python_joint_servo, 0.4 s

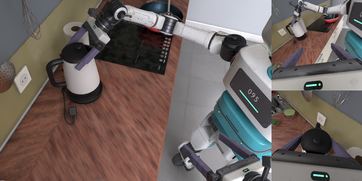R joints 73 59 -45 79 -110 70 5, 675 -436 230, 74 9 -67, 13 -99 0, 120. L joints 41 43 -10 125 -71 84 -26, 367 81 255, 5 -89 -45, -100 -2 -7, 128. Torso joints 388. Camera 731 275 879, -29 -56 -78, -93 35 9
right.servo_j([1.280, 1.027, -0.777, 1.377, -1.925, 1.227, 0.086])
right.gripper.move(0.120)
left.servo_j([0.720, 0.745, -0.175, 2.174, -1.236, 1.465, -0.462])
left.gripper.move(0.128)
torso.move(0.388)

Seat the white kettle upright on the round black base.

right.servo_j([1.257, 1.038, -0.774, 1.384, -1.918, 1.201, 0.085])
right.gripper.move(0.110)
left.servo_j([0.716, 0.746, -0.171, 2.177, -1.234, 1.465, -0.463])
